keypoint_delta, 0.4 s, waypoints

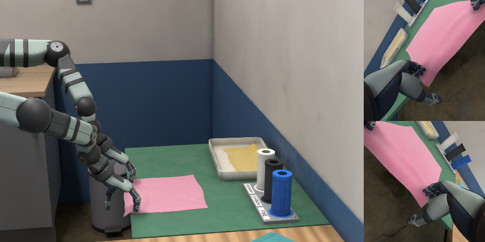R -191 765 1550, -5 100 -1, 99 5 12, 69, tips 13 -2 104, 18 80 105, 3 79 105, -11 81 102. L -220 765 1755, -6 100 -1, -99 -6 -13, 69, tips 12 2 104, 18 -81 105, 3 -79 105, -11 -81 102. Base. Camera 780, 0 30 95, 100 1 0

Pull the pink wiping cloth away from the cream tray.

R491504499522506501513493501t500499500i500501500m500497500r500500500 L491503500522507501513494501t500501500i500500500m500501500r500500500 B500500500
